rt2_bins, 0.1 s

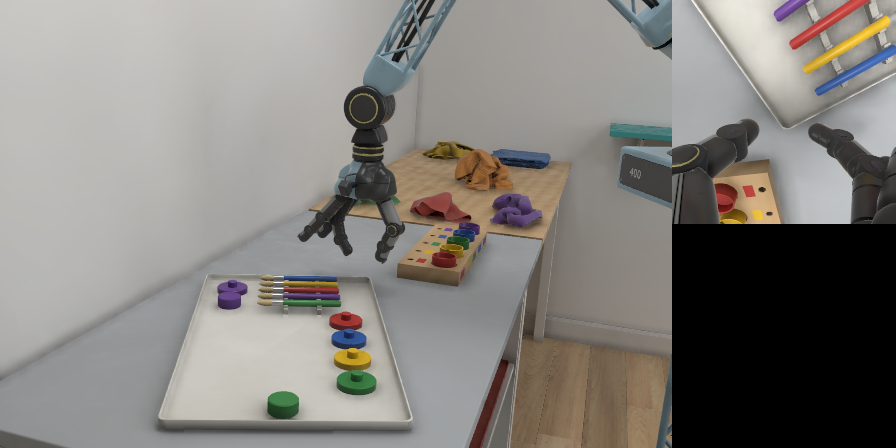R 639 -211 87, -1 -1 -100, 75 -66 0, 52, tips 0 -39 176, 30 122 159, 0 37 178, -30 115 165. Base. Camera 962 1182 510, -18 -95 -25, -98 18 4

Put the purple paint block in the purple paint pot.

0 151 135 127 128 128 121 167 128 128 128 128 128 128 128 128 128 128 128 128 128 128 128
